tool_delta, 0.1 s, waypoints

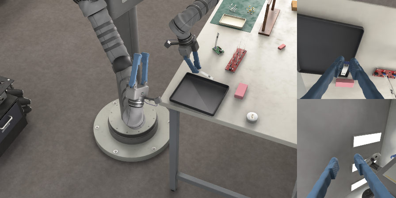R -67 1064 1221, 15 -85 51, 51 51 69, 36. L 172 1322 1426, 31 95 -7, 43 -7 90, 12. Camera 2217, -3 73 68, 100 4 0

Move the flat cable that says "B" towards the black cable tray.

R500500500500500499500 L542482497486505469497
